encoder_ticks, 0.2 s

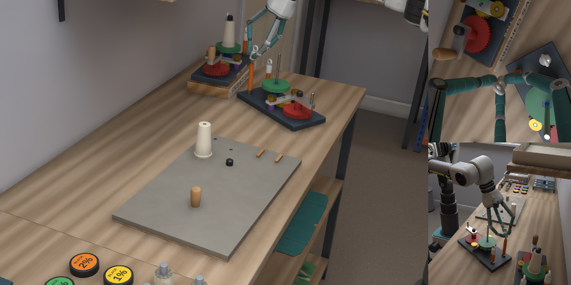R joints 100 70 -96 51 -78 70 -21, 670 -626 153, 41 5 -91, -91 1 -41, 13, tips 0 -11 199, 12 7 199, -11 8 199. Torso joints 315. Base. Camera 60 949 746, 37 -80 -47, -89 -44 6
3191,2839,959,2627,1162,2846,1815,13,0,-11,199,12,7,199,-11,8,199,315,0,0,2048

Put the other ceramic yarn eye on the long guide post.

3182,2840,959,2630,1165,2837,1815,0,0,-7,197,0,3,195,0,4,195,315,0,0,2048
